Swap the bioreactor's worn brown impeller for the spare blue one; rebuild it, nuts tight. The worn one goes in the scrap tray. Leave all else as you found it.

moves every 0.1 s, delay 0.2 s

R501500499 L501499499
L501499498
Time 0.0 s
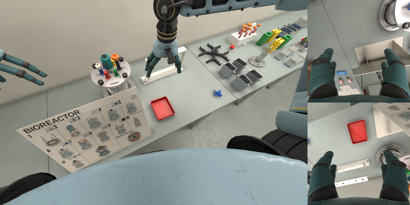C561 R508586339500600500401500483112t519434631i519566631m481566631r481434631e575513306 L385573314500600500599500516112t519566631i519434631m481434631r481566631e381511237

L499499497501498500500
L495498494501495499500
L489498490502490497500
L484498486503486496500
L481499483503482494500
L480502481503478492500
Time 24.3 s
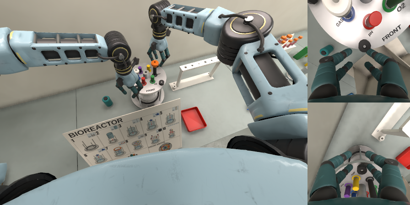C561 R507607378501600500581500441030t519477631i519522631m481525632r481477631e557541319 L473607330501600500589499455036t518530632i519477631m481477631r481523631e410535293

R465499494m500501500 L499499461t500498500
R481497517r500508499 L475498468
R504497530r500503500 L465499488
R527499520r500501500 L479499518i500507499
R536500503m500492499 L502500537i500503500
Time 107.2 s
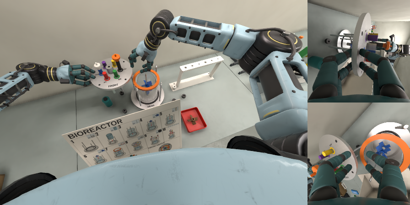C561 R478598359446584505583555488034t519475631i519525631m481525631r481475631e574553316 L422605348591534525532406510006t519507630i519485630m481485631r481507630e379564261

R484513509499471523500 L501498499
R482518503499482515500
R481522497 Lt500479488i500540470
R479519493
R479512492
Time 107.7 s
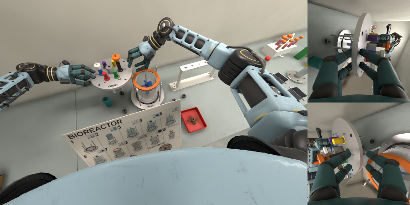C561 R471603362427565479563576517034t519475631i519525631m481525631r481475631e563565316 L422605348591534525532406510006t519507630i519485630m481485631r481507630e379564260

R480505492
R482500493
R487496495
R494494496
R498494498
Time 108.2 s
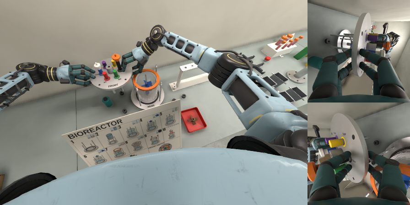C561 R463606360427564479562577518034t519475631i519525631m481525631r481475631e557567316 L422605348591534525532406509006t519507630i519485630m481485631r481507630e379564261

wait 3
Rm500498500
Rm500497500
R502497498i500497500
R502494498m500496500 L502494498
R502489498i500496500 L502488498
R502480498i500495499m500495499 L502480498
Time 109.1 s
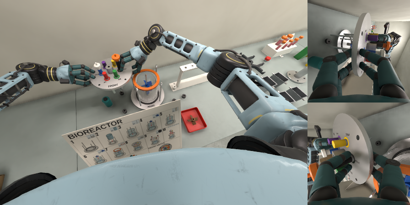C561 R462605360426564479562577517036t519475631i519527631m481527631r481475631e557566316 L422605348591534525532406510006t519507630i519485630m481485631r481507630e379564260

R502470497i500494499m500494499 L502471498
R502456497i500493499m500493499 L502458498
R502445497m500492499 L502446498
R502436497i500492498 L502437498
R502431497i500492498m500492498 L502432498
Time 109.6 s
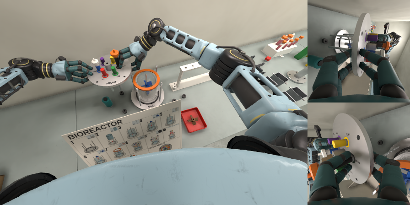C561 R462596359426564479562577517037t519475631i519528632m481528632r481475631e559561317 L422596348591534525533406510006t519507630i519485630m481485631r481507630e377559258

R504429497i500492498m500492498 L504430498
R509431497i500492498m500492498 L509432498
R525444496m500492498 L526445497
R543460495 L544460496
R559476494 L559477495e502492506
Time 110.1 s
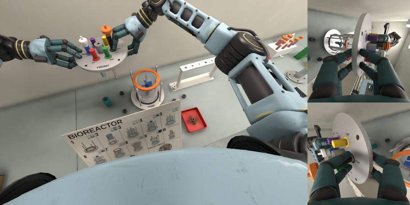C561 R463571359426564479562577517034t519475631i519526631m481526631r481475631e560550318 L423571348591534525533406510006t519507630i519485630m481485631r481507630e376552256

R567487494500501500500 L568488495e504496510
R570494493 L571494494e505496512
R570497493 L570497494500501501500e507497515
R567498493 L567498493e509498518
R563500493 L563500494e510497520
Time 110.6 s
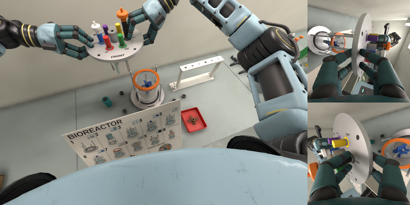C561 R485563358426564480562577517034t519475631i519525631m481525631r481475631e579550314 L445563347591534525533406510006t519507630i519485630m481485631r481507630e376550259

R549509494 L549510494e509500517
R533520495e520506489 L533520495
R517530496 L517530497
R507536497 L507535498
R502539498m500493499 L502538498
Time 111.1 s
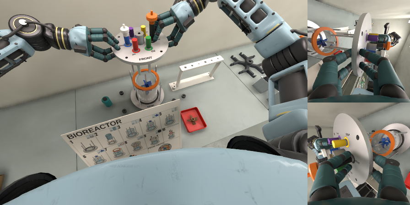C561 R505567357425564480561577517034t519475631i519525631m481525631r481475631e591553308 L465567346591534524533406509006t519507630i519485630m481485631r481507630e378551264

R500539498 L500539498
R501542497 L500543498
R501546497 L501546497
R501550497 L501549497
R500549498 L500548498
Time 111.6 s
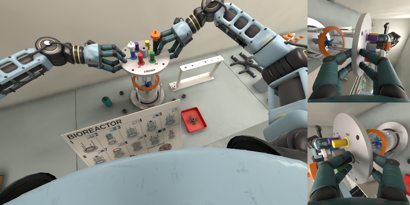C561 R506583357426564479561577517034t519475631i519525631m481525631r481475631e593559306 L466583346591534524533406509006t519507630i519485630m481485631r481507630e380558264

R500541498 L500540498
R500530497 L500530498
R500517497 L500517497
R500508497 L500508497
hold
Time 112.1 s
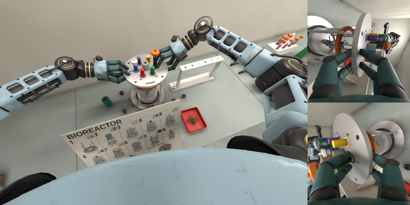C561 R506599357426564479561577517034t519475631i519525631m481525631r481475631e592565305 L466599345591534524533406509006t519507630i519485630m481485631r481507630e381565265

Ri500494499
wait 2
Rm500494498
R499500498 L499500498
R498502498 L498502498
R498504499 L498504499
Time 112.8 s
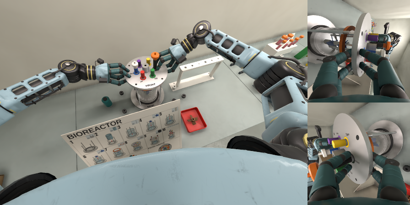C561 R506601357426564479562577517034t519475631i519525631m481525631r481475631e592565305 L466601345591534524533406509006t519507630i519485630m481485631r481507630e382565265

R498505499m500494499 L498505499
R499506498 L499505499
R499506498 L499505498
R500506497 L500506498
R500506498i500494500 L500506498e502501502
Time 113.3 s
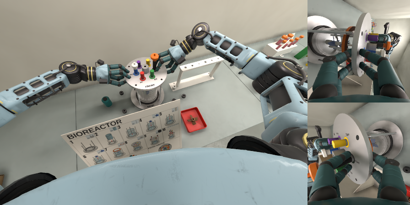C561 R505603357426564479561577517034t519475631i519525631m481525631r481475631e591566305 L466603346591534524533406509006t519507630i519485630m481485631r481507630e382567265

R500506498 L500506498e503501504
R500506498 L500506498e502501502
R500506497i500494499 L500506498e502501502
R500506497 L500506498e503502503
R500506497i500494498 L500505498e503502503
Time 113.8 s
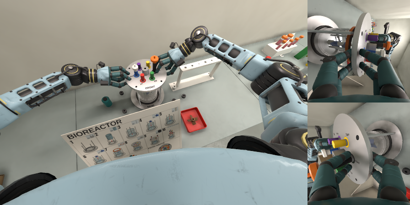C561 R505606357426564480561577517034t519475631i519525632m481525631r481475631e591567305 L466606346591534524533406509006t519507630i519485630m481485631r481507630e382568265

R500506498 L500505498e503503503
R500506498 L500506498e503502504
R500506498 L500506498e502502502
R500506498 L500506498e503502504
R500506498 L500505498e503502503
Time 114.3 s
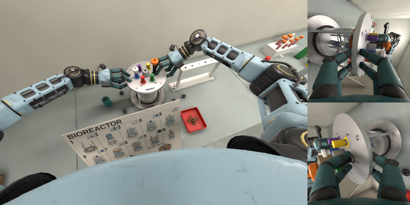C561 R505609357426564479561577517034t519475631i519525631m481525631r481475631e591568305 L466609345591534524533406509006t519507630i519485630m481485631r481507630e383569265

R500506498 L500505498e503502503
R500506498 L500505498e503502503
R500505498 L500506498e503502503
R500505498 L500505498e503502504
Le502501503
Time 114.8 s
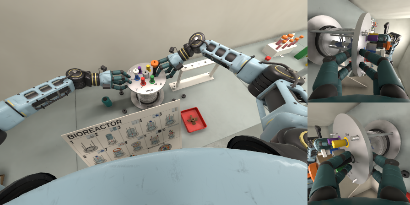C561 R505613357426564479561577517034t519475631i519525631m481525631r481475631e590569305 L466612345591534524533406509006t519507630i519485630m481485631r481507630e384571265

R500499498500500500500 L500498498
Ri500498499
Rm500498500
Ri500500499m500499500
Ri500500499m500499500
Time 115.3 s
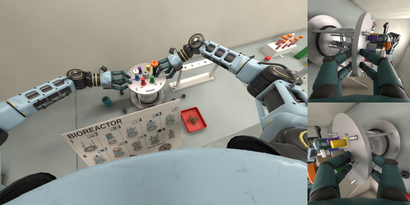C561 R505613357426564479561577517031t519475631i519522630m481522630r481475631e590570305 L466612346591534524533406509006t519507630i519485630m481485630r481507630e384571266

Ri500500501m500499500
R501498498501500499500i500500501m500499500 L500499499500500500500t500485493i500531482m500533478r500477487
Ri500500501m500499500 Lt500496498i500510496m500511495r500493497
R500499498m500500499 Lt500501500i500499500m500499500r500501500
R500500498m500500499 Lt500503500i500497500m500497500r500503500
R500501499i500499500 Lt500507500i500495500m500495500r500507500
R501502499i500500499 L500500498500500501500t500517501i500487500m500488500r500518500
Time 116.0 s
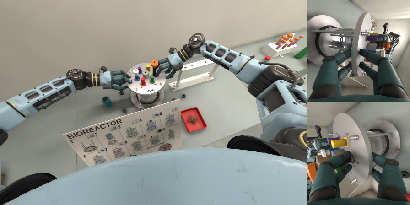C561 R505613357426564480562577517033t519475631i519524631m481524631r481475631e590570305 L466612346591533525532406509010t519508630i519482631m481482631r481509631e384571266

R502502499 L499500498m500488500
R509501501i500501500m500501501 L493500497t500510501i500495500m500495500r500511500
R517500503 L486499495i500502500m500501500r500504500
R524498504500501498500 L478498493
R528496503501505494500 L474495490499500502500
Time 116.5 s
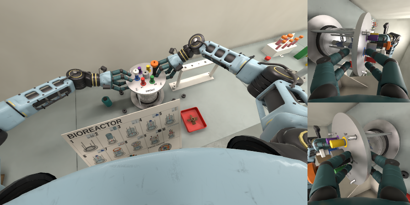C561 R507613358426564480562577517033t519475631i519524631m481524631r481475631e591570305 L465612346591534525533406509037t519525631i519472631m481472631r481525631e383570265

R529491497503515484500 L478491487497501512500
R528487490504525472500 L485487484494502524500
R527483484502533463500 L491486480490504537500
R526481481499538458500 L493488476488504546500
R525483482495541456500 L492491476488504552500
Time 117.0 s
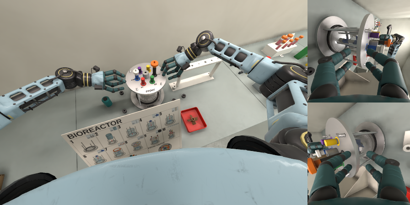C561 R517611357438578493577563507034t519475631i519525631m481525631r481475631e600562300 L457610341585548522546412512034t519525631i519475631m481474631r481525631e379561262

R523487484492543457500 L491494477488504555500e518444531
R522495484489546463500 L492497478489504557500
R521503483488550471500 L494501477491504555500
R520516479490554482500 L497511472494506546500
R517528477493558491500 L500524466496508534500
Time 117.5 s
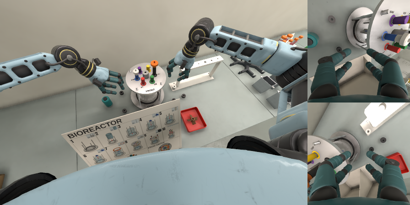C561 R528608351487599505588513455034t519475631i519525631m481525631r481475631e597553305 L454609332537593505591463518034t519525631i519475631m481475631r481525631e385541274

R513539477497558496500 L504541465498509520500
R510549480498553499500 L506555468499509510500
R506560485499537500500e503518495 L506564477e511523515
R504567490500521500500 L504565485
R502560494 L503555492500502500500
